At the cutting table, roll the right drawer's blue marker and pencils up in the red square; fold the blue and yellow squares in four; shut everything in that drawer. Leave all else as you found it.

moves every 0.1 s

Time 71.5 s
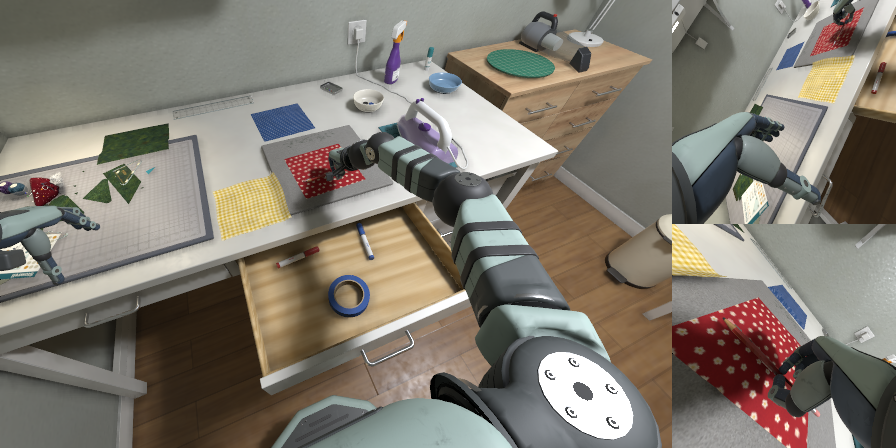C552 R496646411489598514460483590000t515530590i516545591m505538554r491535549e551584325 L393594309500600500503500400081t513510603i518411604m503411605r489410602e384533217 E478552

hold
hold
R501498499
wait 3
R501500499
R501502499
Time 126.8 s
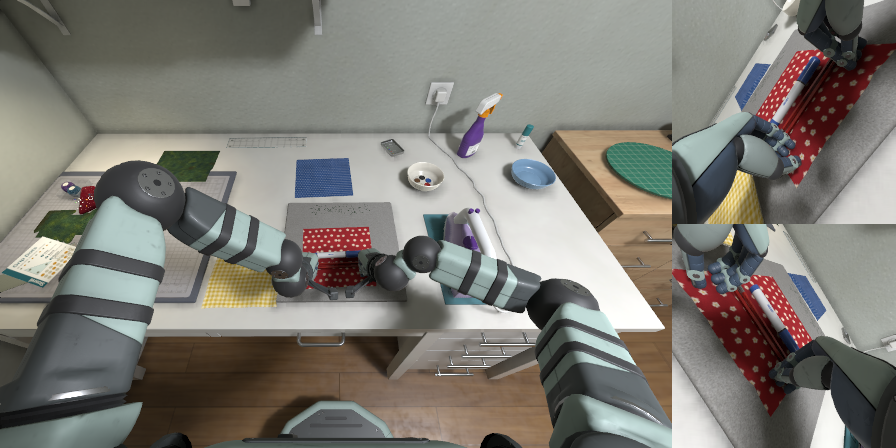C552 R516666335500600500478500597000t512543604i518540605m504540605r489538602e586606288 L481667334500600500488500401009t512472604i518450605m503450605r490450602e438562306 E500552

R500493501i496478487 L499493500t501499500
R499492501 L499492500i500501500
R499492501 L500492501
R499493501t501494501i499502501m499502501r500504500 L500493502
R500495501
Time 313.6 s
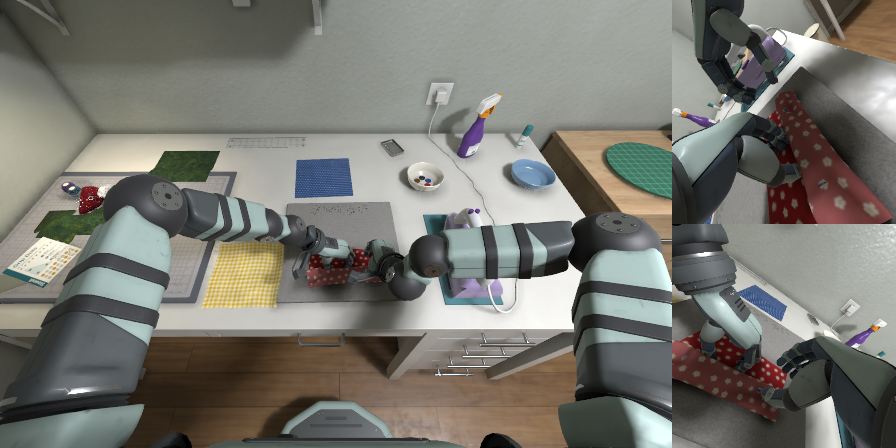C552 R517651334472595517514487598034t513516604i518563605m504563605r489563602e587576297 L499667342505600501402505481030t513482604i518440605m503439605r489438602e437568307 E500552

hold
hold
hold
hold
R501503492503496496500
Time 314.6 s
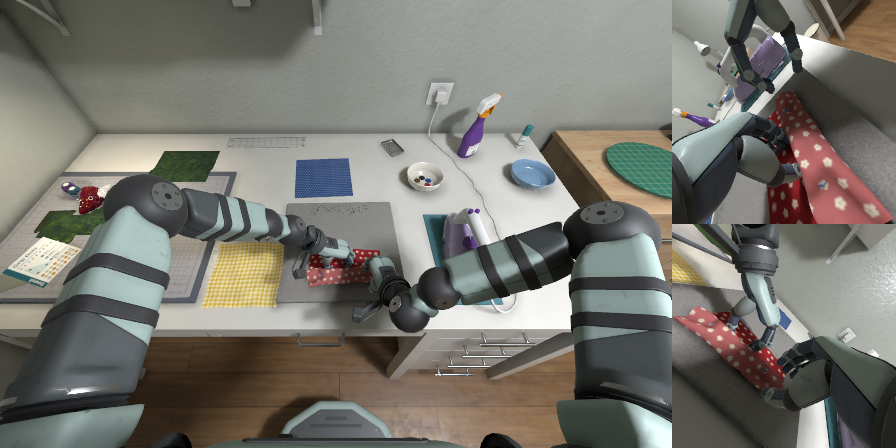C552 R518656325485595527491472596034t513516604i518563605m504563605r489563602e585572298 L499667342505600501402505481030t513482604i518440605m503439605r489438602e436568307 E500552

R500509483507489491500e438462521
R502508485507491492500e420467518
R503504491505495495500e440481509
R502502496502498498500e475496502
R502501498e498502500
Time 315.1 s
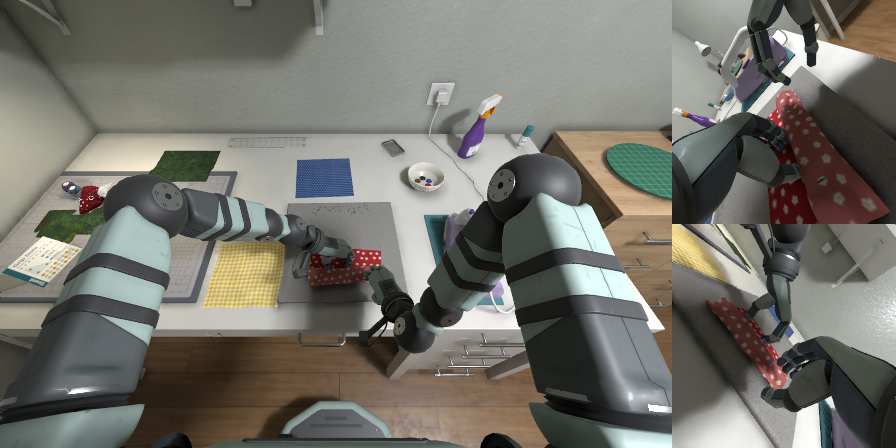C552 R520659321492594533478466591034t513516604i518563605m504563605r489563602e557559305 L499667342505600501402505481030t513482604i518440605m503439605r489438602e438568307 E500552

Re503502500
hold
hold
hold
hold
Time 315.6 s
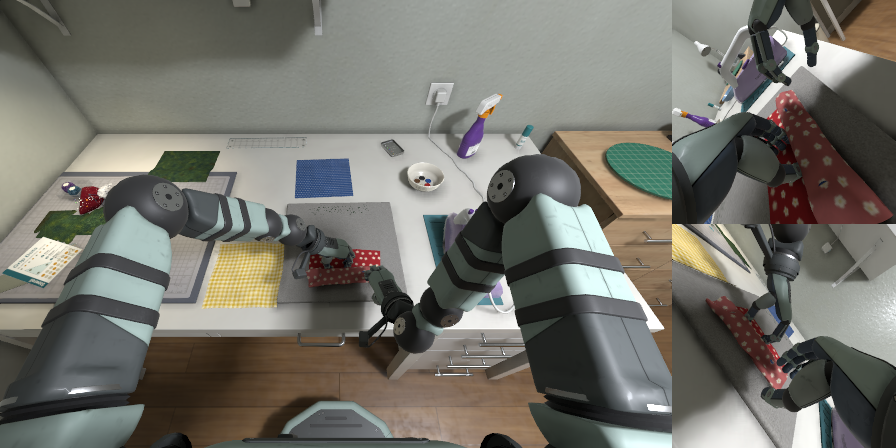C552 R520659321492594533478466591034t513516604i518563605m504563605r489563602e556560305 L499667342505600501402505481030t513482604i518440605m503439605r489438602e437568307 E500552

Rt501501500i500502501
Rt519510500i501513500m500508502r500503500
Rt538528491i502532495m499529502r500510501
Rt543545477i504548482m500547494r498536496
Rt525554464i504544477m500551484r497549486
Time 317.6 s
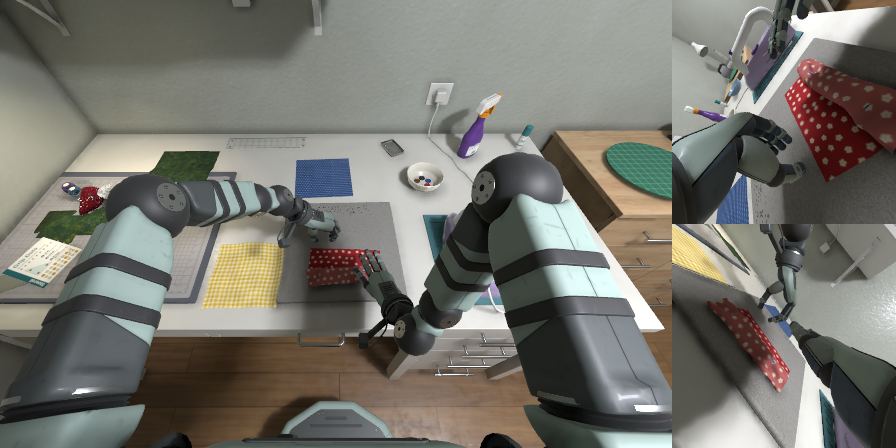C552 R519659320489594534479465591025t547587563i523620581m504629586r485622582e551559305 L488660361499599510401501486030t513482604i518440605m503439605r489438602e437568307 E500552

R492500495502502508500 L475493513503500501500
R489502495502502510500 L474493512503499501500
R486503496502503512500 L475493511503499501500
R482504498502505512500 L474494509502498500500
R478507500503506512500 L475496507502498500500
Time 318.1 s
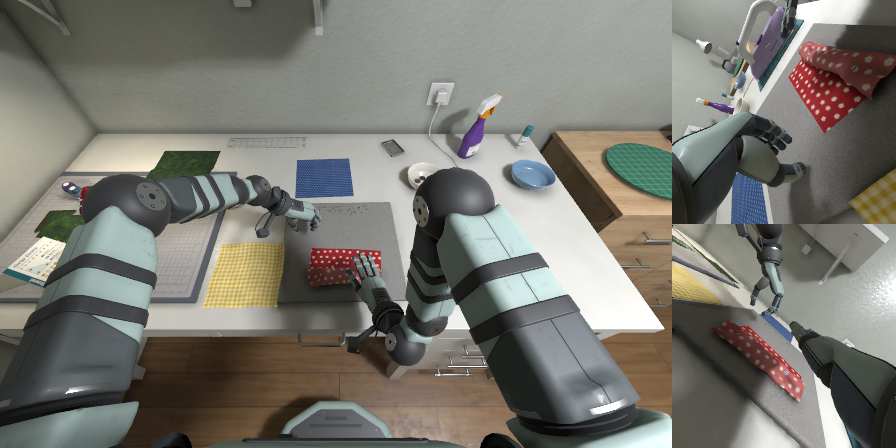C552 R513660319475589537491459591025t547587563i523620581m504629586r485622582e534563304 L476657368498599514401501484030t513482604i518440605m503439605r489438602e432567306 E500552

R475509503503507511500 L479497506502499501500
R472510504503507510500 L483498504502500501500
R474509505502506509500 L488499501
R477508505502504507500 L494499499
R484505504502503505500
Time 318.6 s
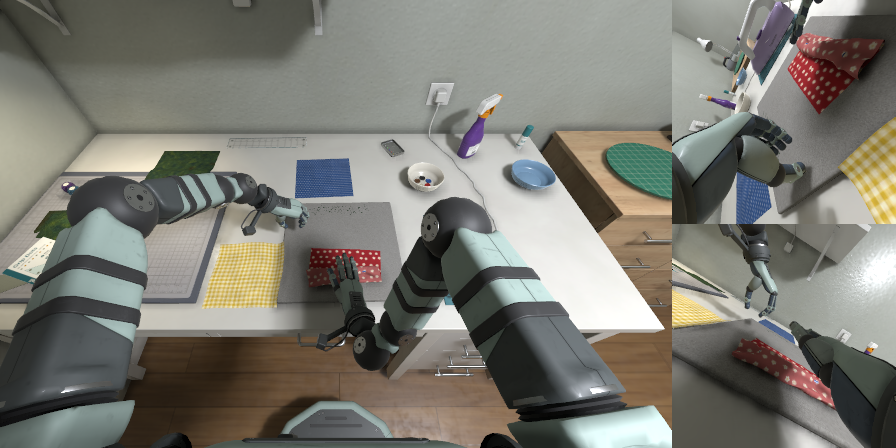C552 R497666322464582545509455589025t547587563i523620581m504629586r485622582e540578306 L467657370497599517401500483030t513482604i518440605m503439605r489438602e428567305 E500552

R492502501
L501499498
hold
hold
R500504497
R500509495
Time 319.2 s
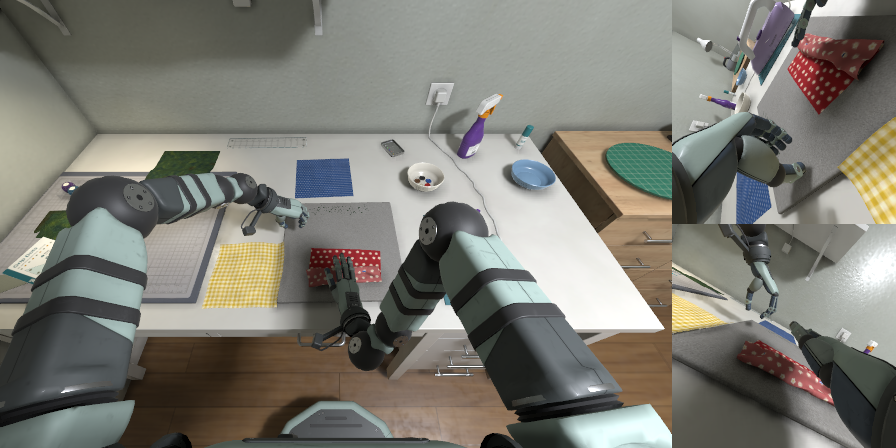C552 R496667323463581546511455589025t547587563i523620581m504629586r485622582e539581305 L467657370497599517401500483030t513482604i518440605m503439605r489438602e428567305 E500552

R500511494
R499510495
R499506497
R501502498
hold
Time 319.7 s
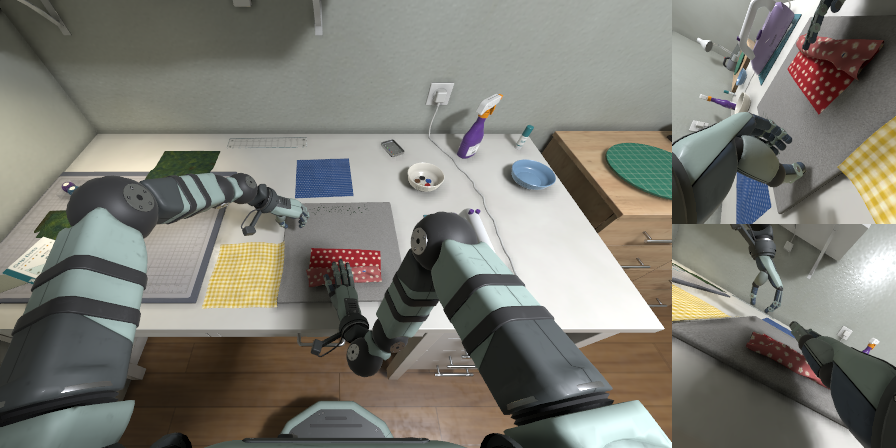C552 R495671321463581546511455589025t547587563i523620581m504629586r485622582e537585304 L467657370497599517401500483030t513482604i518440605m503439605r489438602e428567305 E500552

hold
hold
hold
hold
hold
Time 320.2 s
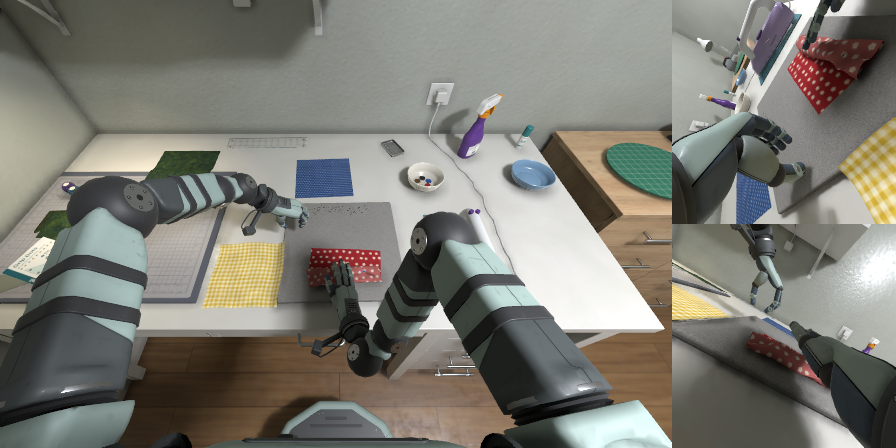C552 R496671321463581546511455589025t547587563i523620581m504629586r485622582e537585304 L467657370497599517401500483030t513482604i518440605m503439605r489438602e428567305 E500552

hold
R501501499
R501503499
R501504499
R501504499
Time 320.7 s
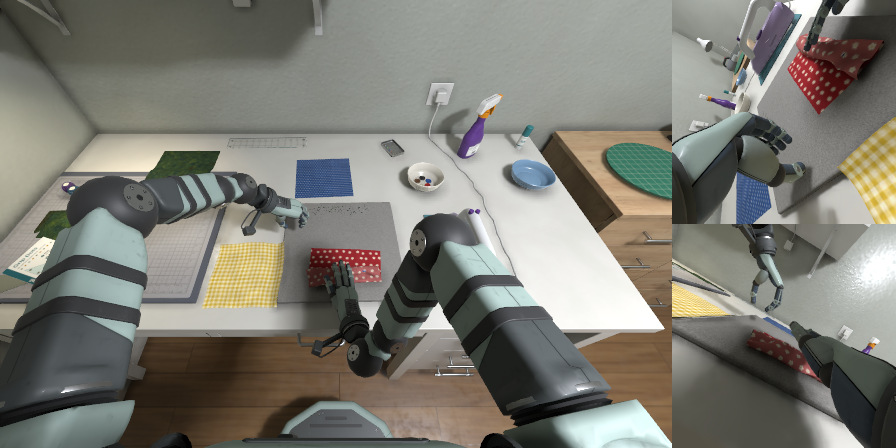C552 R496672321463581546511455589025t547587563i523620581m504629586r485622582e537585304 L467657370497599517401500483030t513482604i518440605m503439605r489438602e428567305 E500552

R501504499
R501504499
R501504499
R501504499
R501504499
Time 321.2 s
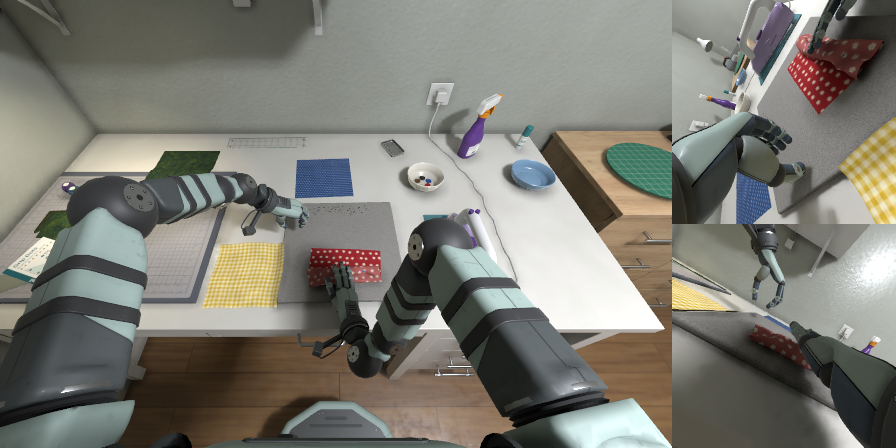C552 R496674321463581546511455589025t547587563i523620581m504629586r485622582e537588304 L467657370497599517401500483030t513482604i518440605m503439605r489438602e428567305 E500552

R500504499
R500503499
hold
hold
hold
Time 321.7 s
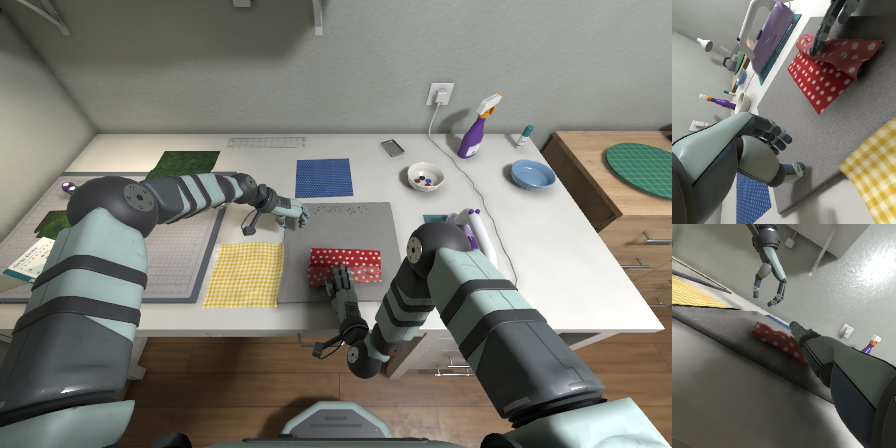C552 R496676321463581546511455588025t547587563i523620581m504629586r485623581e537589303 L467657370497599517401500483030t513482604i518440605m503439605r489438602e428567305 E500552

Rr500499501
R501500499r500498501
hold
Rr499498502
R501501500
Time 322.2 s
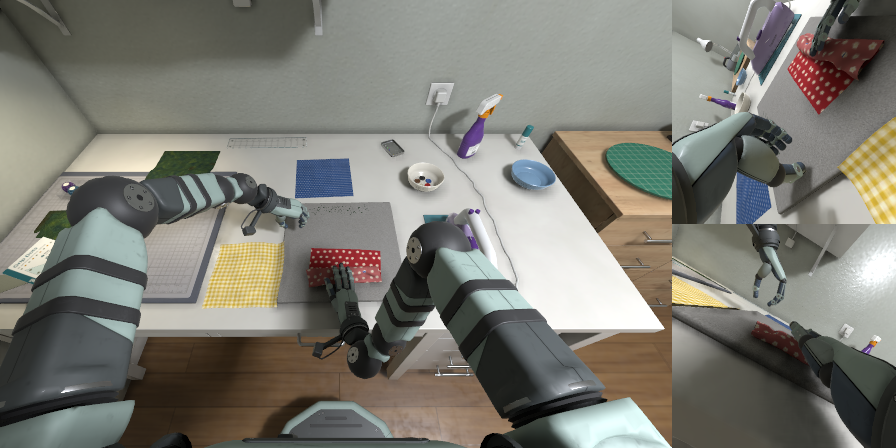C552 R496676321463581546511455588025t547587563i523620581m504629586r486622581e537589303 L467657370497599517401500483030t513482604i518440605m503439605r489438602e428567305 E500552

R500501502
R500500504
R501500505
R501500506r499497503
R500500505
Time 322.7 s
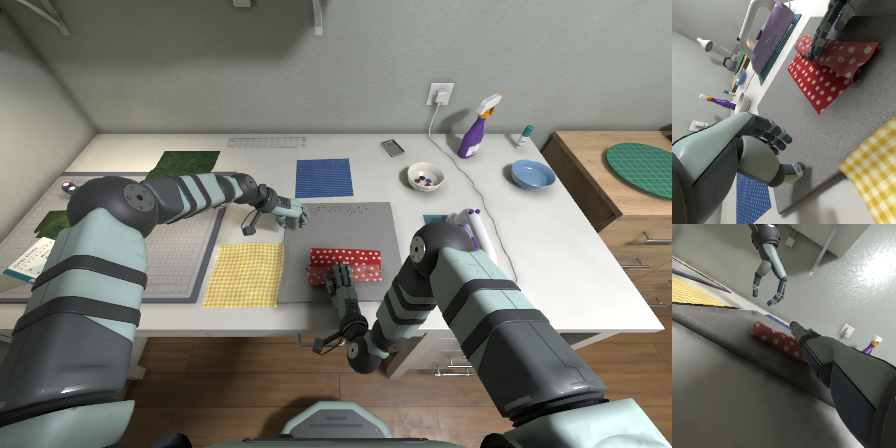C552 R496676324463581546510455588025t547587563i523620581m504629586r485622581e538589304 L467657370497599517401500483030t513482604i518440605m503439605r489438602e428567305 E500552

R500500505r499498503
R500500505
R501500505
R501501505
R500500505r499497503
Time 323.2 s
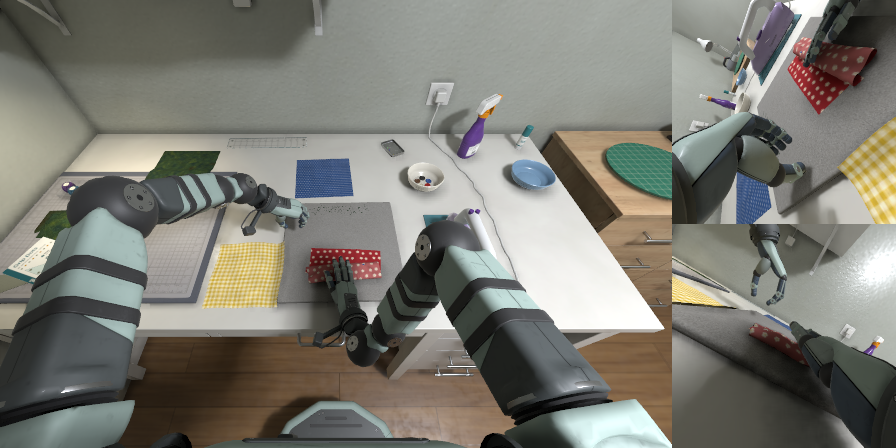C552 R495676327463581546510454588025t547587563i523620581m504629586r486622582e540589304 L467657370497599517401500483030t513482604i518440605m503439605r489438602e428567305 E500552

R500500504499500500500
R500500505
R501501505
R500500505
R500500505
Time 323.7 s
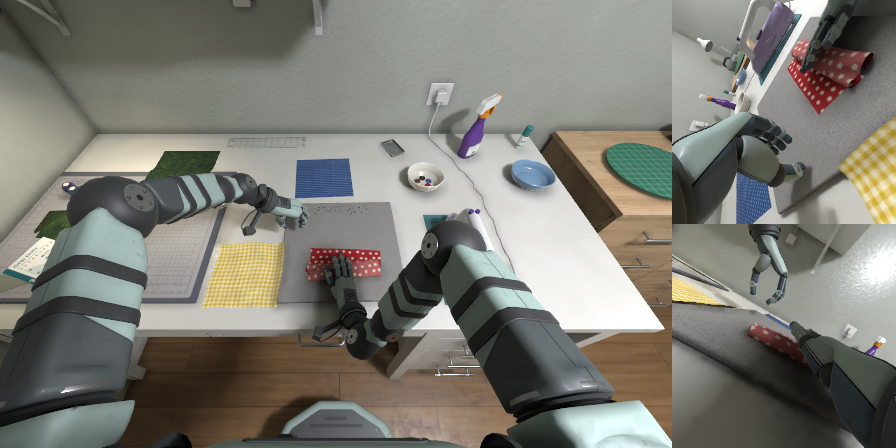C552 R495677330464581546510455589025t547587563i523620581m504629586r485621583e543589304 L467657370497599517401500483030t513482604i518440605m503439605r489438602e428567305 E500552

R501500504r499499501
R501500501
hold
hold
R501500500r499500500
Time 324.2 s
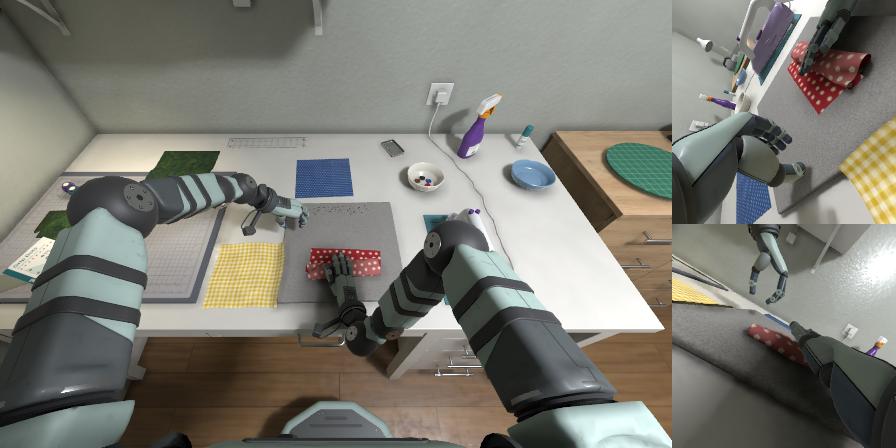C552 R495677331464581545510455589025t547587563i523620581m504629586r485621583e544589304 L467657370497599517401500483030t513482604i518440605m503439605r489438602e428567305 E500552

R501500503
R501500506
R500500507
R500500506
R501500506
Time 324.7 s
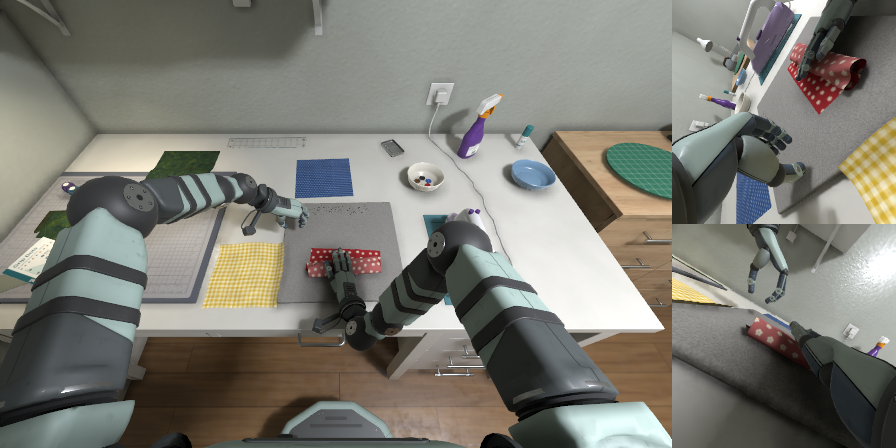C552 R495677334463581545510455589025t547587563i523620581m504629586r485621582e545590304 L467657370497599517401500483030t513482604i518440605m503439605r489438602e428567305 E500552

R501500506
R500500506
R500500506
R501500506r500501500
R501501506
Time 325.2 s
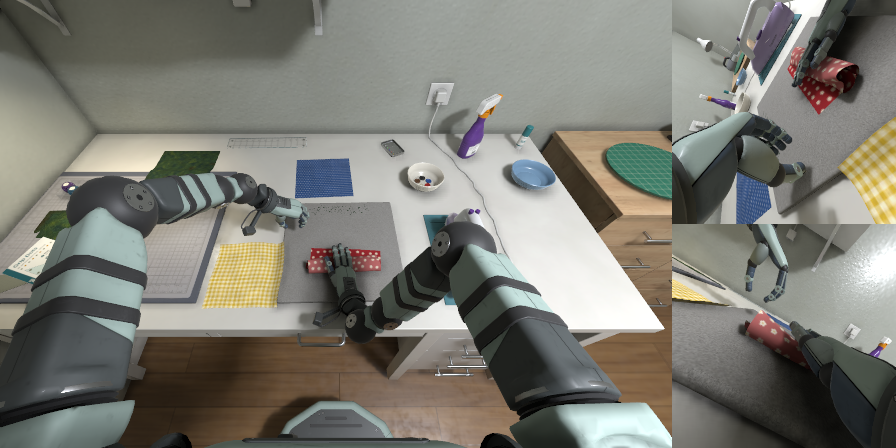C552 R495677338463581545510455589025t547587563i523620581m504629586r484622582e547590304 L467657370497599517401500483030t513482604i518440605m503439605r489438602e428567305 E500552

R500501506r501500500
R500500505
R501500506
R501500506
R500500506
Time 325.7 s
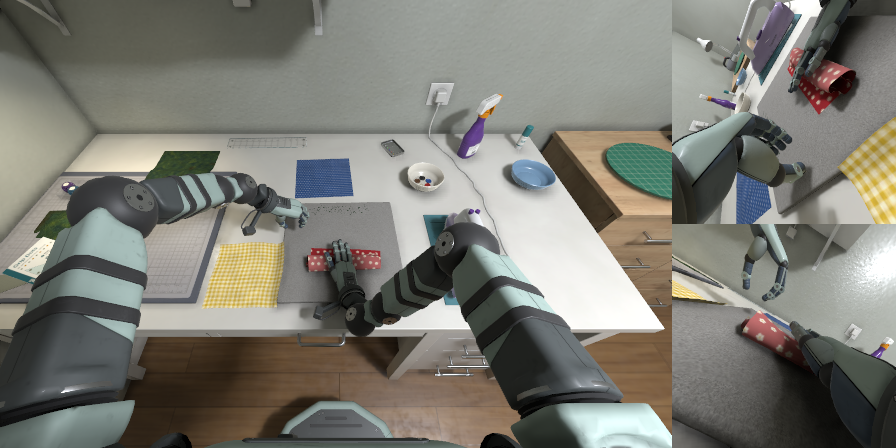C552 R495678341463581545510455589025t547587563i523620581m504629586r486622582e548591304 L467657370497599517401500483030t513482604i518440605m503439605r489438602e428567305 E500552

R500500506
R501500506
R501500506r499500500
R500500506
R500500505
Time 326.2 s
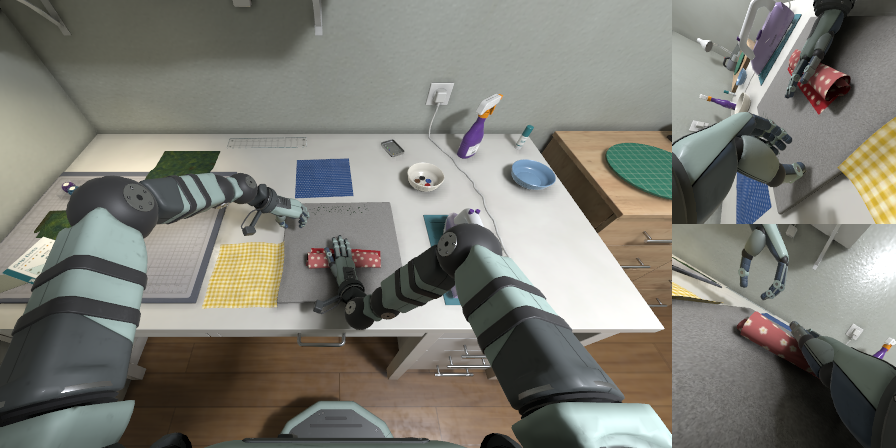C552 R495678345463581546510455589025t547587563i523620581m504629586r485622582e549591304 L467657370497599517401500483030t513482604i518440605m503439605r489438602e428567305 E500552

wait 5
Rr500499501
hold
hold
hold
hold
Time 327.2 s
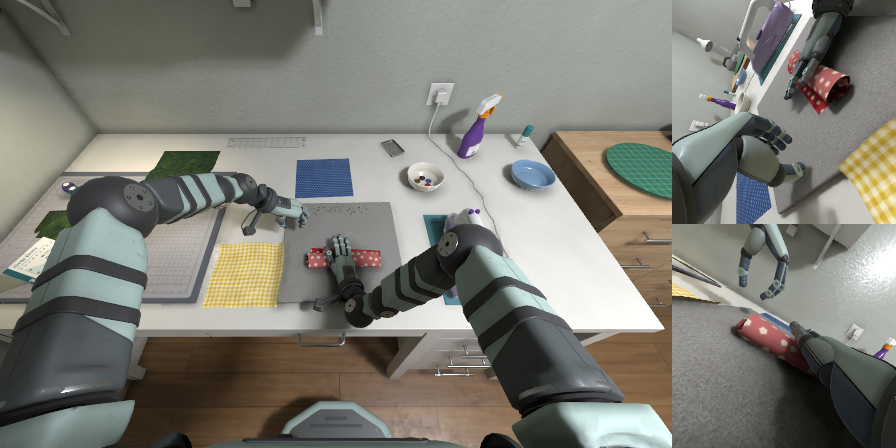C552 R495678346464581546510455589025t547587563i523620581m504629586r485621582e550591304 L467657370497599517401500483030t513482604i518440605m503439605r489438602e428567305 E500552

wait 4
Rr500501500
hold
hold
hold
Rr500499501
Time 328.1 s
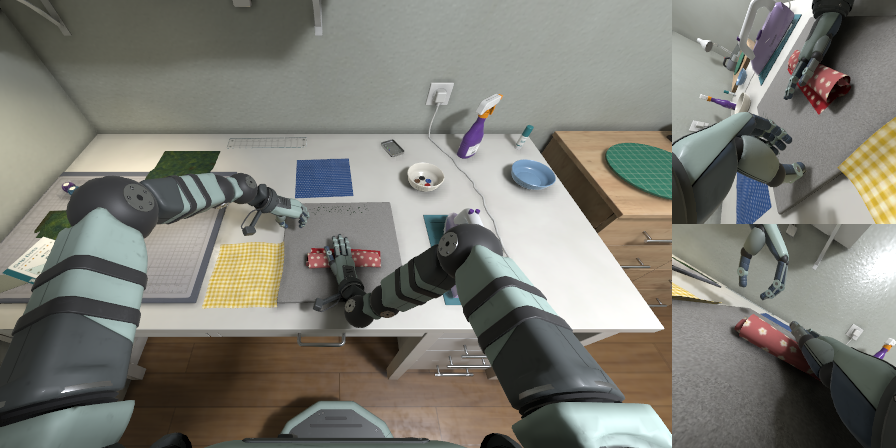C552 R495678346464581546510455589025t547587563i523620581m504629586r485623581e550591304 L467657370497599517401500483030t513482604i518440605m503439605r489438602e428567305 E500552

hold
Rr500499501
Rr499500500
Rr500500499
hold
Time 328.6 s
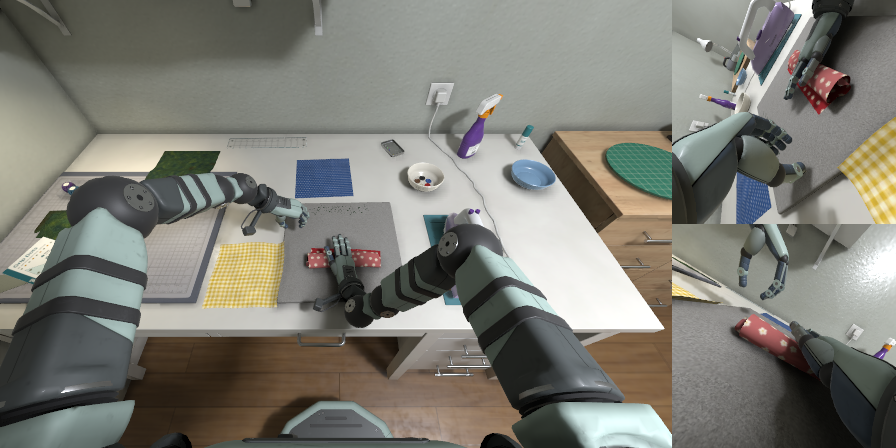C552 R495678346464581546510455589025t547587563i523620581m504629586r485622582e550591304 L467657370497599517401500483030t513482604i518440605m503439605r489438602e428567305 E500552

hold
hold
hold
hold
Rr499500501
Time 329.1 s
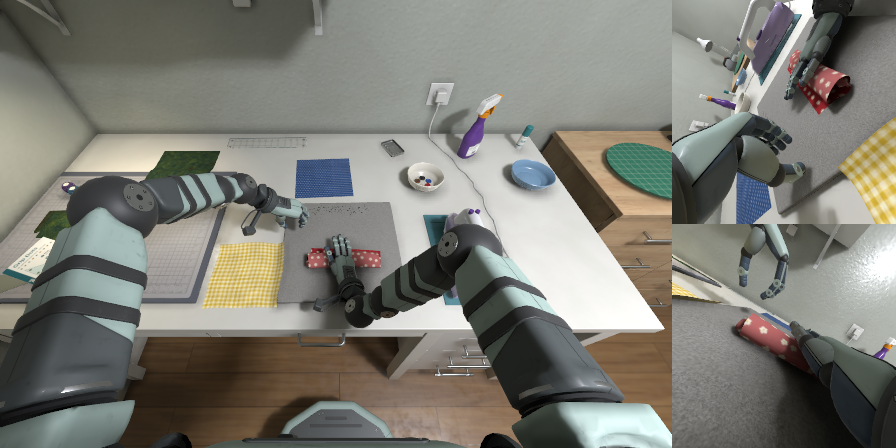C552 R495678346463581545510455589025t547587563i523620581m504629586r485622581e549592304 L467657370497599517401500483030t513482604i518440605m503439605r489438602e428567305 E500552

hold
R501496499
R501488498
R501483494r500499501
R501484486
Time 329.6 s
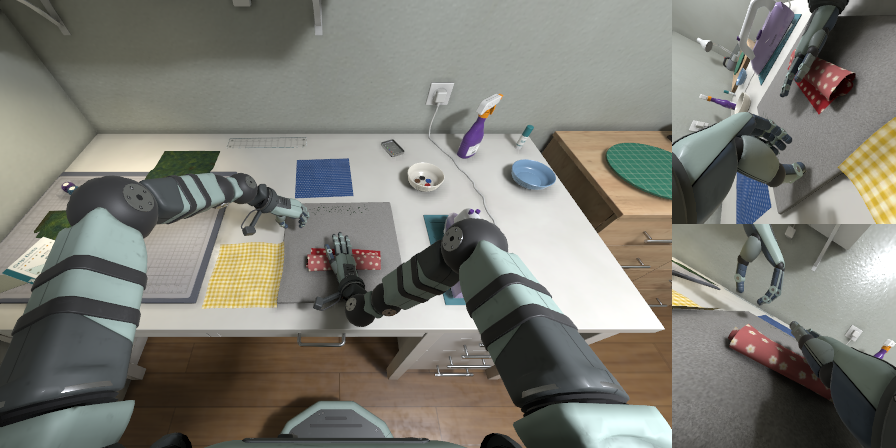C552 R495674345463581545510455589025t547587563i523620581m504629586r485622582e551588305 L467657370497599517401500483030t513482604i518440605m503439605r489438602e428567305 E500552

R500489480r501500500
R500496477
R501503478
R501508481 L500499499
R500510486
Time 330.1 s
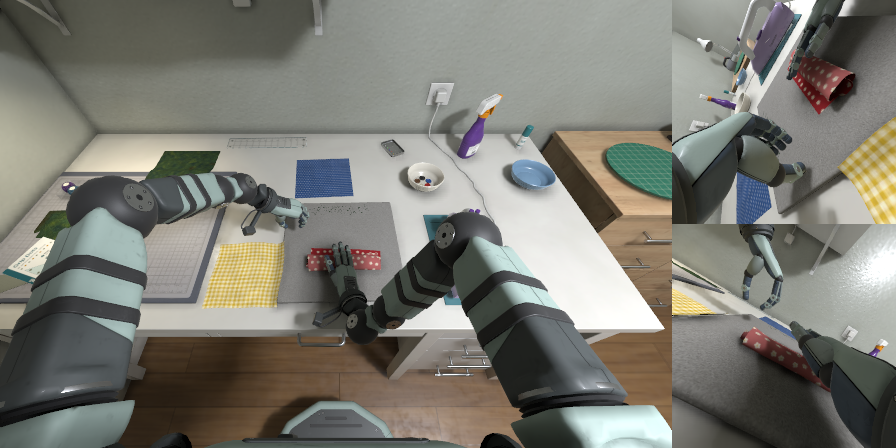C552 R495673335463581545510455589025t547587563i523620581m504629586r485622582e546586305 L467657370497599517401500483030t513482604i518440605m503439605r489438602e428567305 E500552

hold
hold
hold
hold
R501501499
R501503499
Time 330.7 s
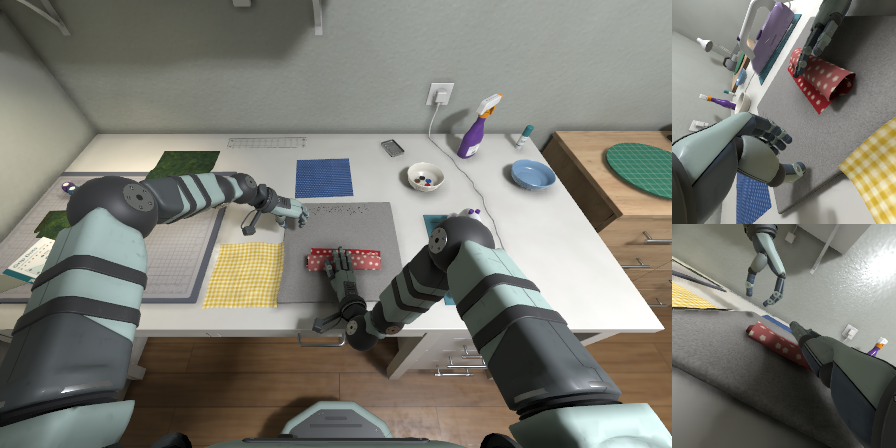C552 R495675333463581545510455589025t547587563i523620581m504629586r485622582e545588305 L467657370497599517401500483030t513482604i518440605m503439605r489438602e428567305 E500552

R501504498
R500503499
R500503499
R501499499
hold
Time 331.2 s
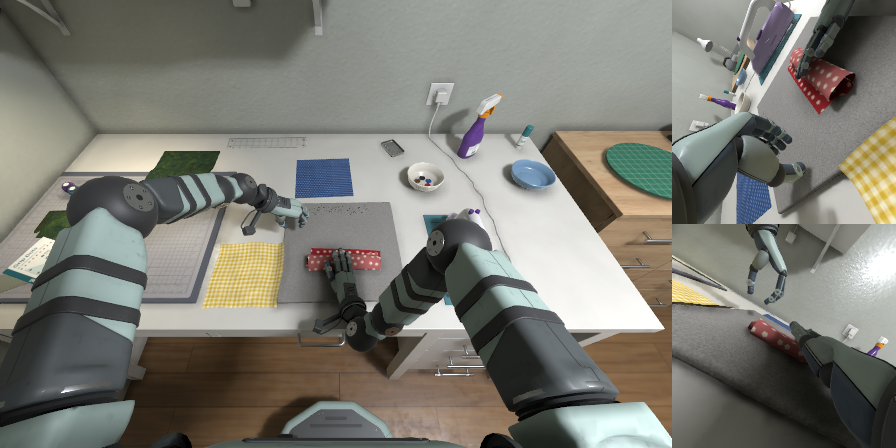C552 R495676333463581545510455589025t547587563i523620581m504629586r486622581e545589305 L467657370497599517401500483030t513482604i518440605m503439605r489438602e428567305 E500552

Rr499498502
hold
hold
Rr499500500
hold
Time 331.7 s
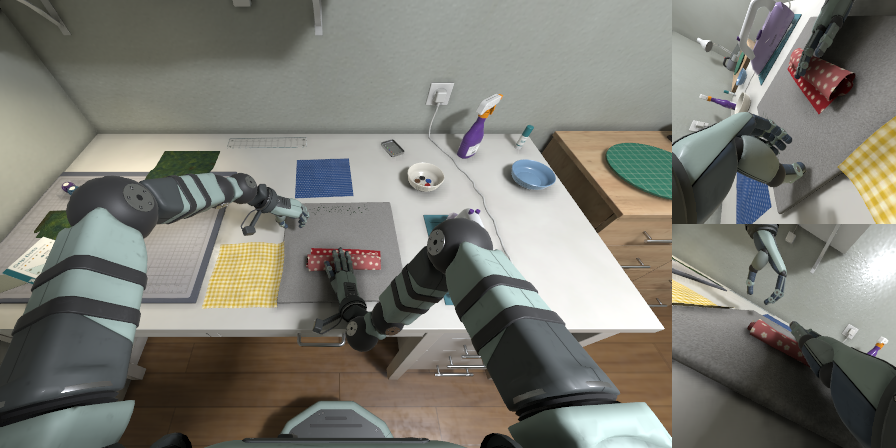C552 R495676333463581545510455589025t547587563i523620581m504629586r485622582e545588305 L467657370497599517401500483030t513482604i518440605m503439605r489438602e428567305 E500552

R500500499
hold
hold
R501501499r500499501
R501501501
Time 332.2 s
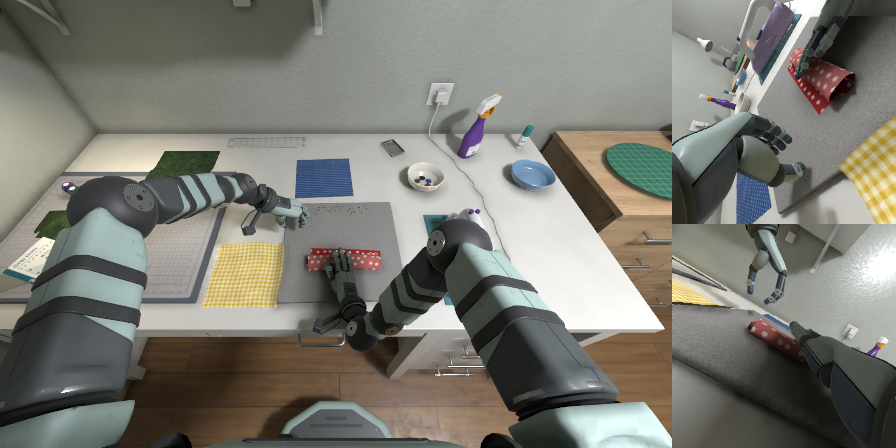C552 R495676333463581546510455589025t547587563i523620581m504629586r485623581e545589305 L467657370497599517401500483030t513482604i518440605m503439605r489438602e428567305 E500552

R501501504
R501500506
R501500506
R501500506r499498502
R500500506
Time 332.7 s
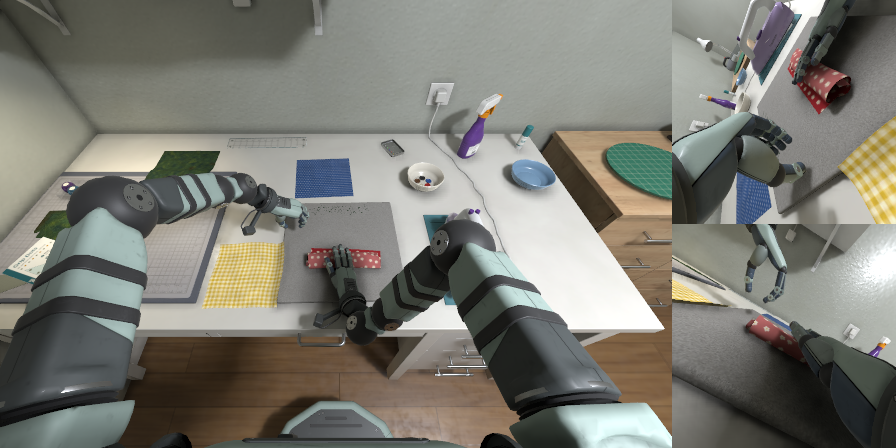C552 R495677336463581545510455589025t547587563i523620581m504629586r485622582e546589305 L467657370497599517401500483030t513482604i518440605m503439605r489438602e428567305 E500552

R500499507
R501500507r500500501
R501500507r500501500
R501500506
R501501506r500499500
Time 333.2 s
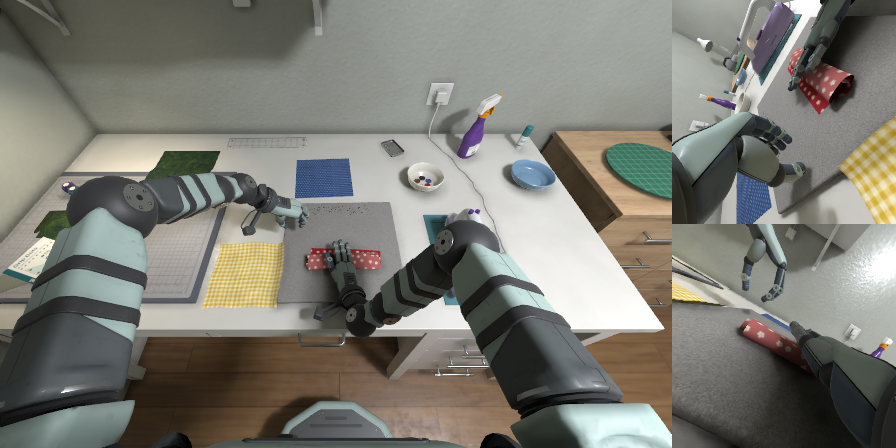C552 R495677341463581546510455589025t547587563i523620581m504629586r485623581e548590305 L467657370497599517401500483030t513482604i518440605m503439605r489438602e428567305 E500552

R501501506
R500500506
R500501506
R500501507r499499499
R501500506r499500499
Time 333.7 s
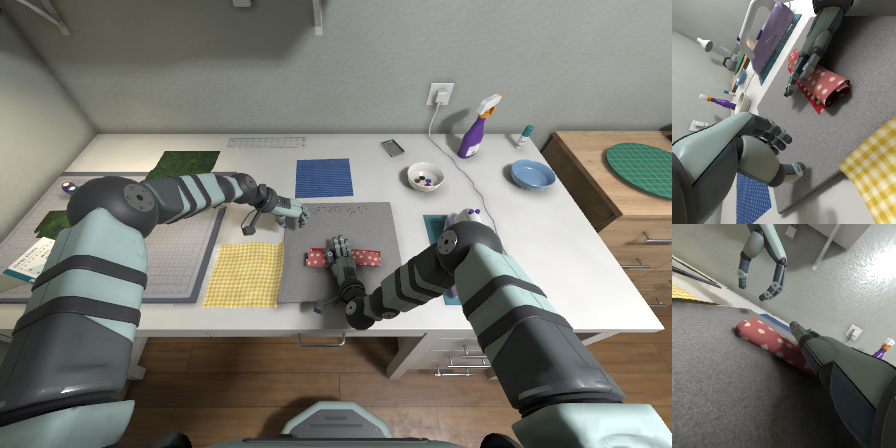C552 R495677345464581546510455589025t547587563i523620581m504629586r486620584e549590305 L467657370497599517401500483030t513482604i518440605m503439605r489438602e428567305 E500552

R501500506r499500498
R501500507r500501497
R500501506r499504493
R500500506r499504492
R501500506r499505490
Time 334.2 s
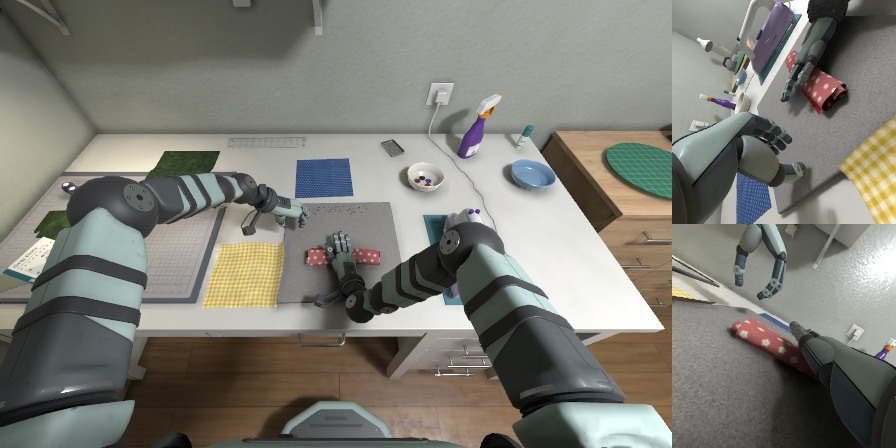C552 R495677349463581545510455589025t547587563i523620581m504629586r485622582e550591304 L467657370497599517401500483030t513482604i518440605m503439605r489438602e428567305 E500552

R501500507r500503493
R500500506r501499501
R500500506r501499504
R501500506
R501500507r500498503
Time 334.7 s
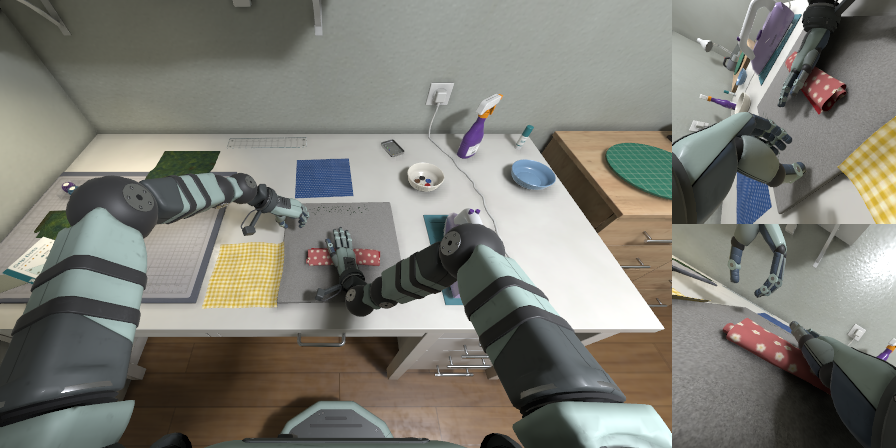C552 R495678352463581545510455589025t547587563i523620581m504629586r485623580e550591304 L467657370497599517401500483030t513482604i518440605m503439605r489438602e428567305 E500552

R501501507r500499502
R500501507
R500501507
R500501507
R501502506r500500499
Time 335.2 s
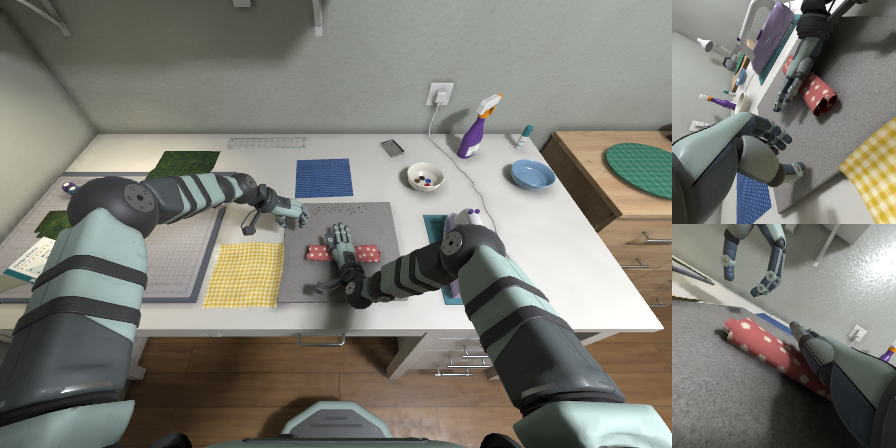C552 R495677356464581546510455589025t547587563i523620581m504629586r485622582e551592305 L467657370497599517401500483030t513482604i518440605m503439605r489438602e428568306 E500552

R501501506r500501499
R500501504r500500499
hold
hold
hold
